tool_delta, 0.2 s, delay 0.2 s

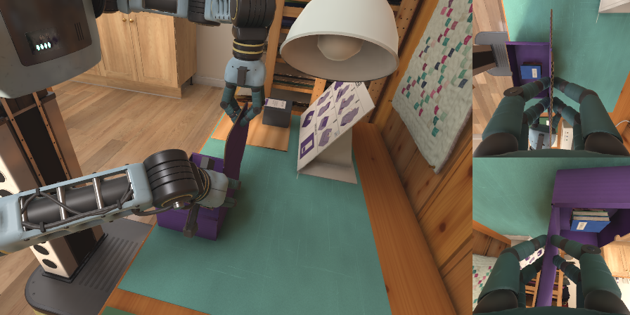R -4 408 427, 33 70 64, -93 12 35, 0, tips 19 -10 129, 19 6 128, -19 9 129, -19 -11 129. L 32 280 540, 0 100 0, 97 0 -24, 0, tips 18 7 130, 19 -6 130, -19 -7 131, -19 6 131. Base. Camera 1246, 4 59 81, 100 -7 0

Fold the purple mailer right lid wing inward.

R499499502500500500500t500511495i500482490m500480489r500520490 L499500499500500500506t500506500i500494500m500494500r500506500
